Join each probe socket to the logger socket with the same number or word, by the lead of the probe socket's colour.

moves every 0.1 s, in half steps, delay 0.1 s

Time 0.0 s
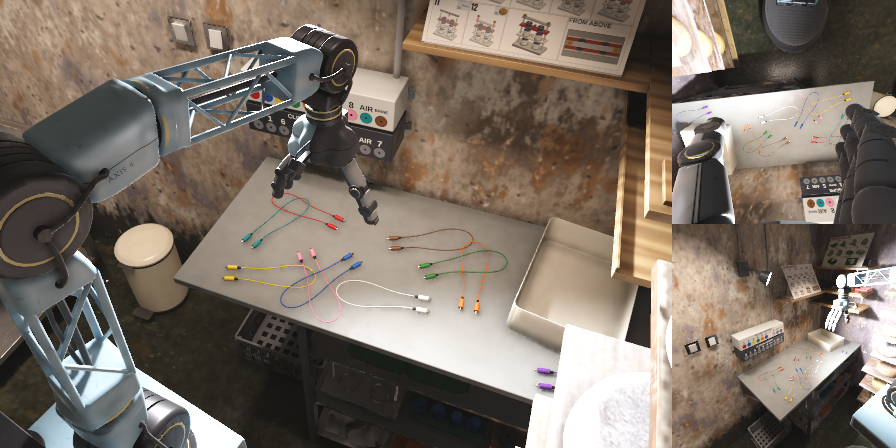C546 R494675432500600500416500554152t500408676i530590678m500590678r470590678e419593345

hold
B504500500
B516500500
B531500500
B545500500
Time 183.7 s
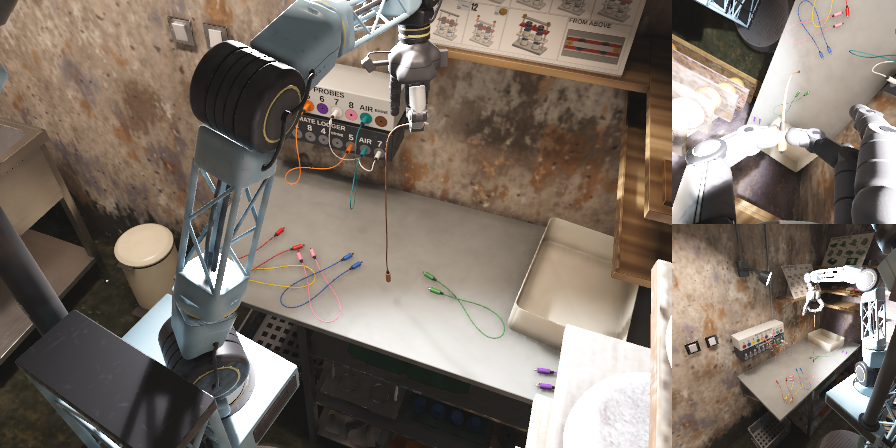C546 R540673484506598481499519598005t500483658i530594677m500511660r470594676e471600401

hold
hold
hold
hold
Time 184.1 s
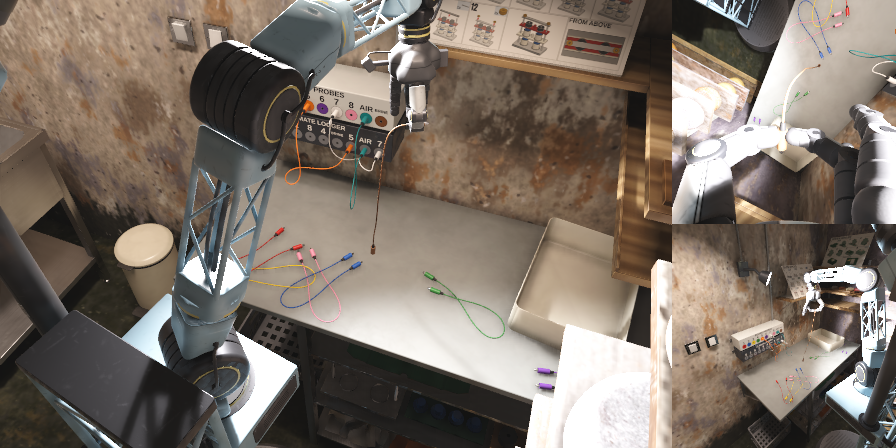C546 R540673484506598481499519598005t500483658i530594677m500511660r470594676e471600401

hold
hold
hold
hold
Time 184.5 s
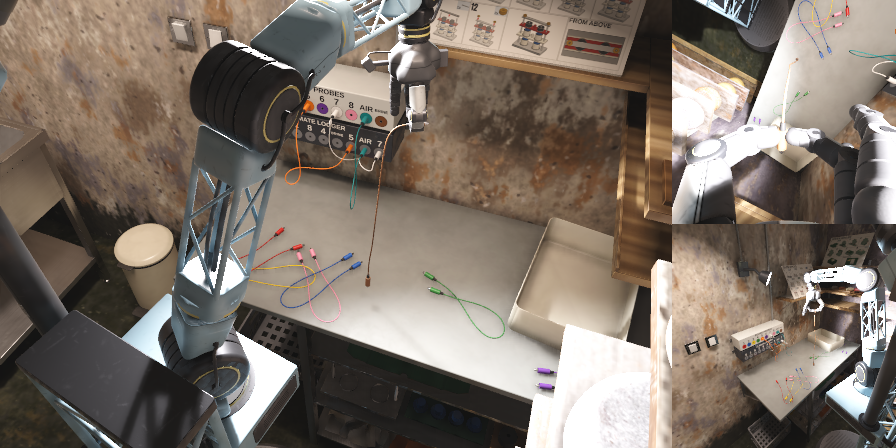C546 R540673484506598481499519598005t500483658i530594677m500511660r470594676e471600401

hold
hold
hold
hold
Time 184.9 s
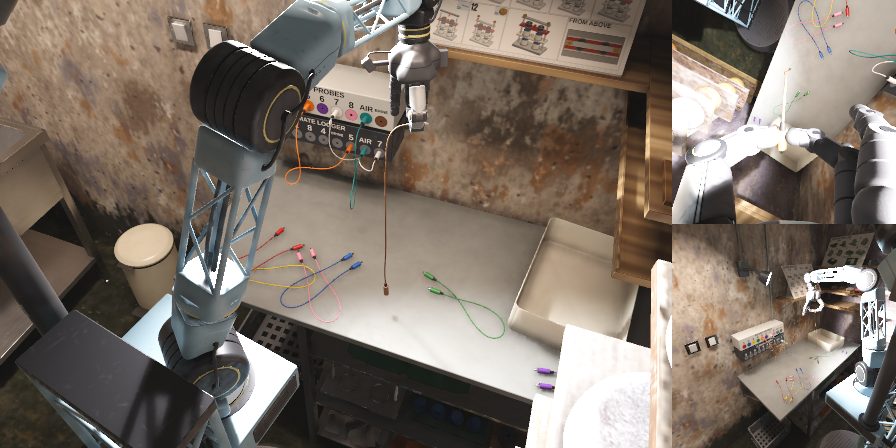C546 R540673484506598481499519598005t500483658i530594677m500511660r470594676e471600401

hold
R491500504486478497500e510504509
R483502507471458492500
R477504513464450486500t500510494m500484490
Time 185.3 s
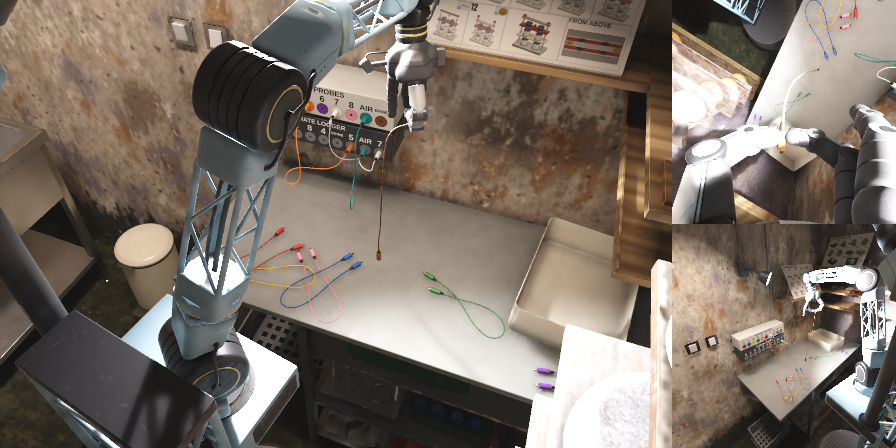C546 R539673484509597476489525596005t500483658i530594676m500511660r470594676e472600402

R475504514464450484500t500512493m500481488
R478506509465450481500t500514492m500479486
R480508510467450481500t500513492i500499500
R478512511468450478500t500513492
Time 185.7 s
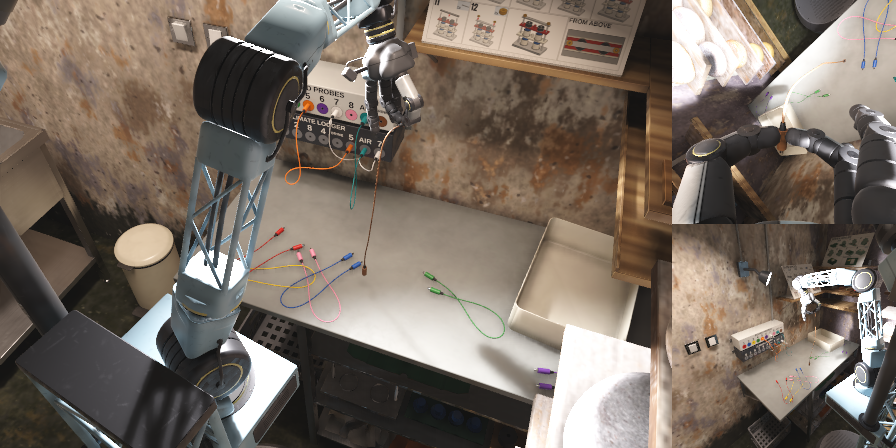C546 R535674486532586460462550578005t500484658i530594676m500511660r470594676e471601406

R476516509471452475500t500515491m500476483
R478522509474452472500t500517490i500501500m500474481
R478526509475452469500t500518488m500471478
R478532511477454468500m500471479
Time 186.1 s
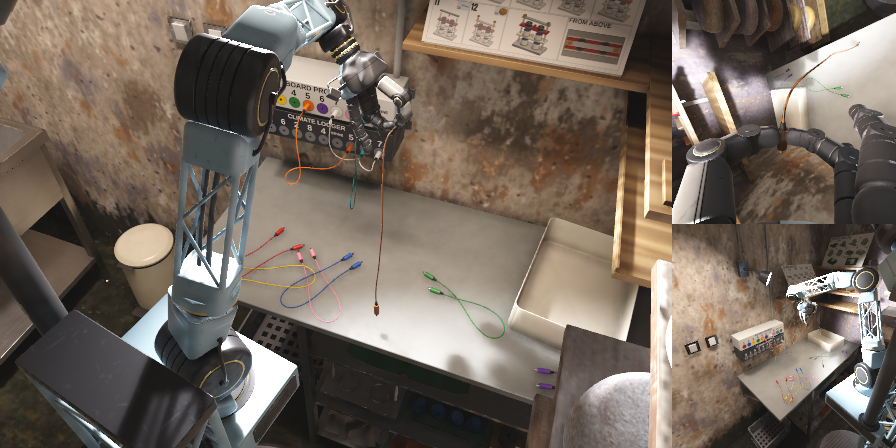C546 R532677488561569460451572549004t500484658i530594676m500511660r470594676e464600407

R480540510479454468500t500519488
R480548510481454467500
R480556508485458467500
R474572516492474480500e520510529
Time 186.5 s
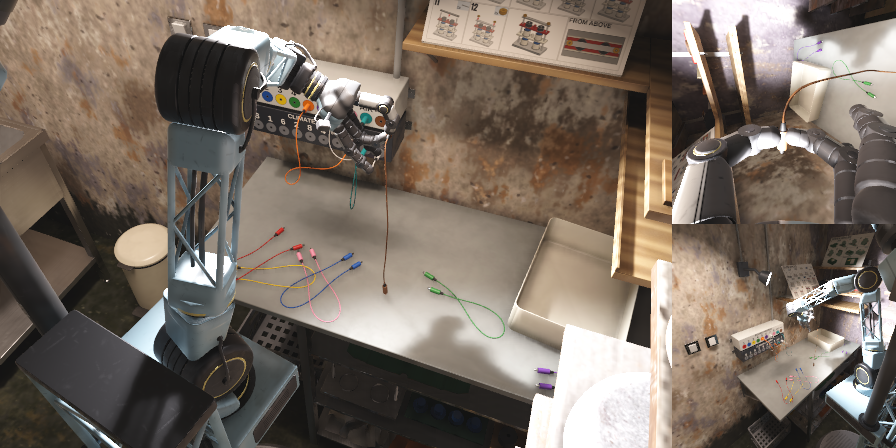C546 R528685490585546475459589521004t500484658i530594677m500511660r470594676e458598406

R472590526
R465604537t500517489m500472480
R454610542
R443608548t500518488m500470478
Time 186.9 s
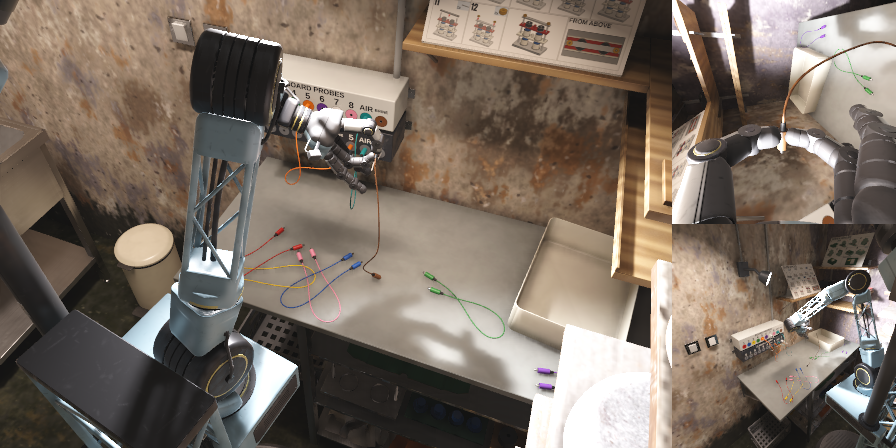C546 R521704496590540481463591516004t500484658i530594677m500511660r470594676e465603417

R442606550e542562608
R440602556e534568609
R434598558e521572608
R427590561e507574605
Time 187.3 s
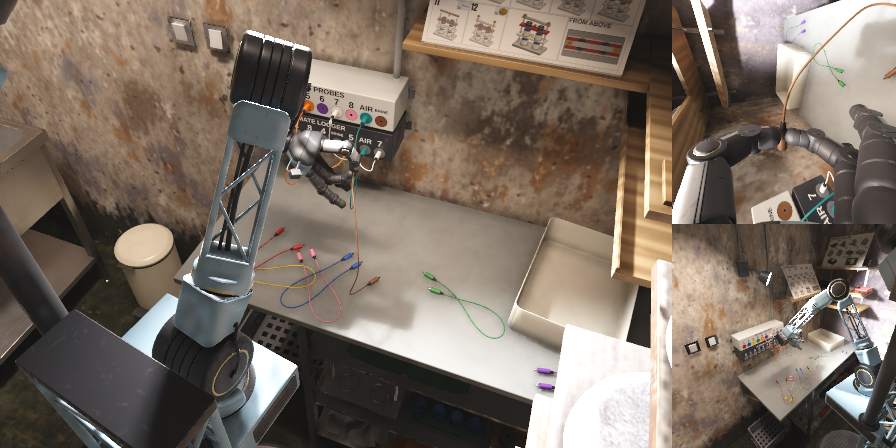C546 R509726507590540481463591516004t500484658i530594677m500511660r470594676e474615439

R424584564e494576601
R422576569e484578596
R420568576t500515491i500498500m500474482r500499501e475578591
R430552591t500513493i500498501m500478486r500498501e470578583
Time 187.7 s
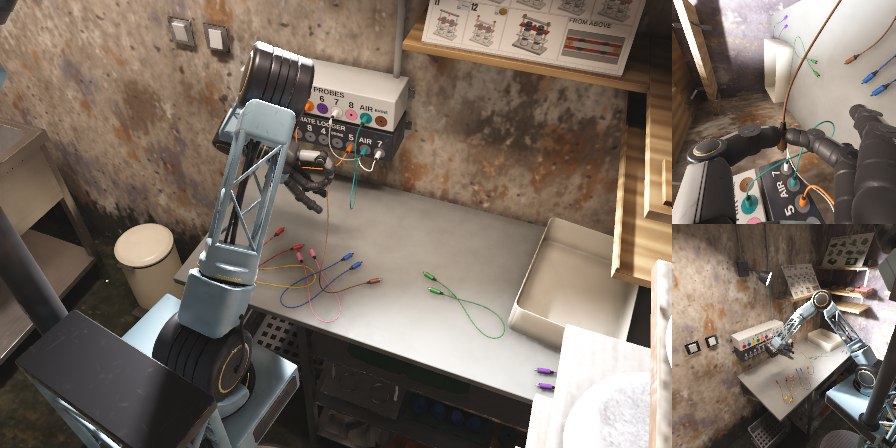C546 R493743521590540481463591516004t500484658i530594677m500511660r470594676e473632461

R447538606t500509495i500497501m500483490r500497501e463574575
R477524612t500512493i500500501m500481488r500499500e450556560
R504514608t500510495i500503499m500484491r500503498e458546546
R524504594t500507496i500508496m500488493r500509496e479540534
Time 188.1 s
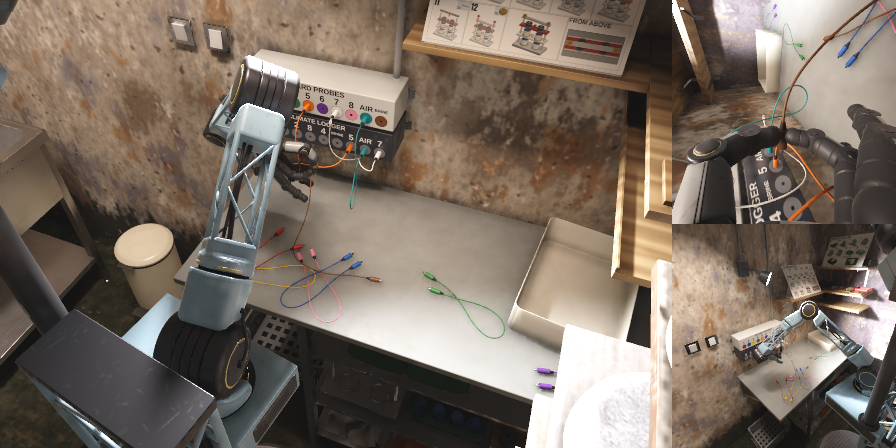C546 R484751543590540480463592516004t500484658i530593677m500511660r470592677e465647477

R532500576t500505498i500512494m500491496r500512494e496536523
R530498555t500504498i500514492m500493497r500515493e504526516
R523496538i500514492r500514492
R517496521i500511493r500511493
